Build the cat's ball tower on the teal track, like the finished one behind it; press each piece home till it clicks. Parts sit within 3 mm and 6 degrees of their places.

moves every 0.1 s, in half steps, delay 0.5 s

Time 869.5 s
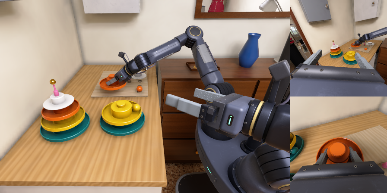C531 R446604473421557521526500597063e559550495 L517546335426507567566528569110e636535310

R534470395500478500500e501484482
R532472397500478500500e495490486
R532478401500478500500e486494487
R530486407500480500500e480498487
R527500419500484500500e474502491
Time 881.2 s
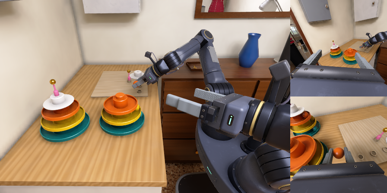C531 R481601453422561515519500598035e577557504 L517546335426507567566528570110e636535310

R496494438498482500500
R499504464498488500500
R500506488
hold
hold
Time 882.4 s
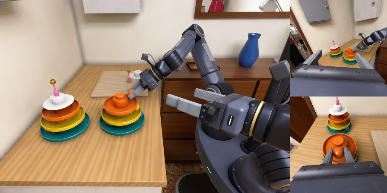C531 R478593415421560486483500599035e559547492 L517546335426507567566528569110e636535310

R502524500
R502512500
R502504500
hold
hold
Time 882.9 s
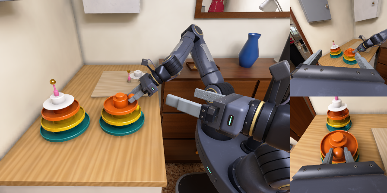C531 R477598416421560486483500599035e558548492 L517546335426507567566528569110e636535310

R502498500500500500518
hold
hold
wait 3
R504494500
R510486502
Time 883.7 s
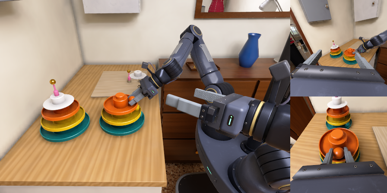C531 R478602416421560486483500599035e557549492 L517546335426507567566528569110e636535310

R520472513500502502500e528498509
R531456525500506502500e545502518
R534454551500512500500e555514530
R527464579502518500500e556532542
R518480601500524500500e554542546
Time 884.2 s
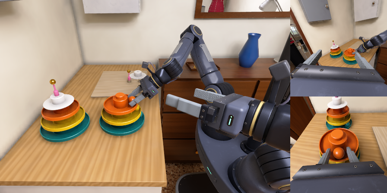C531 R478601416421560486483500599053e557548492 L517546335426507567566528569110e636535310

R512492613500528502500
R506500614500530502500
R505504620502530502500
R506506618502530500500
R506506614502530500500
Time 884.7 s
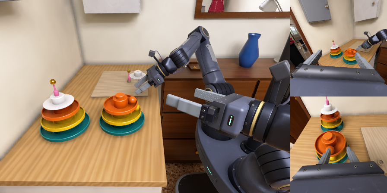C531 R484592426420560493491500600053e569551498 L517546335426507567566528569110e636535310

R506508614500530502500
R506508616500530502500
R506508614502528502500
R506508614502528502500
R508510612500530502500
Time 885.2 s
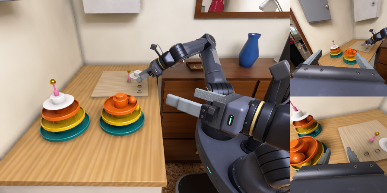C531 R487592459421559516519499598053e583563508 L517546335426507567566528569110e636535310

R508510614500530500500
R508512612502528500500
R510512614502530502500
R510512606502528502500
R508510594500524500500
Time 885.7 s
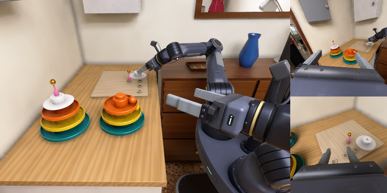C531 R488595489426558536544500590053e595570511 L517546335426507567566528569110e636535310

R505506572500518500500
R502504546502514502500
R503502526
hold
hold
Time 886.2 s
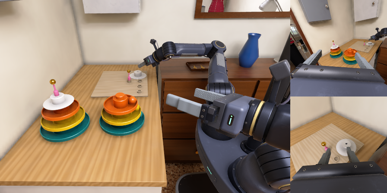C531 R490598519438557554565500576053e601573511 L517546335426507567566528569110e636535310

R500498498
hold
R498504500500500500520
R494514504
R486530511
